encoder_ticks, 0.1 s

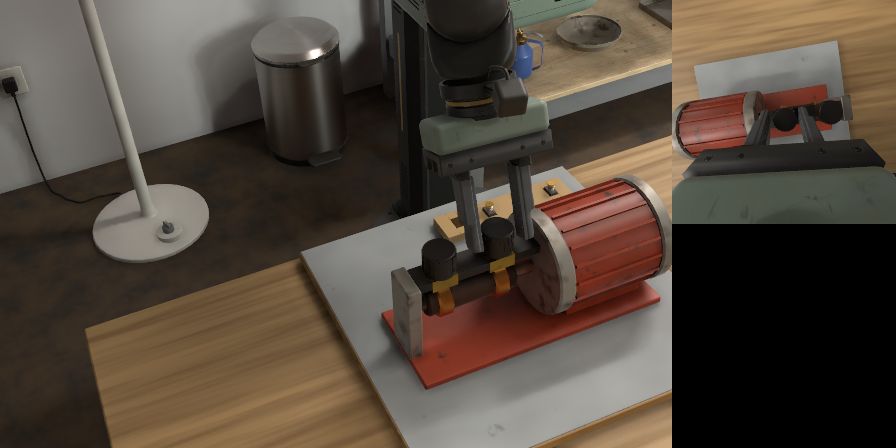R joints 34 53 9 55 3 50 -27, 722 -343 139, 40 -4 -91, -8 -100 1, 41. Torso joints 520. Camera 1266 -675 706, -72 22 -65, 36 93 -8
2430,2653,2151,2676,2082,2616,1743,41,520

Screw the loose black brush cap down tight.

2494,2736,2267,2533,2081,2768,1432,41,520
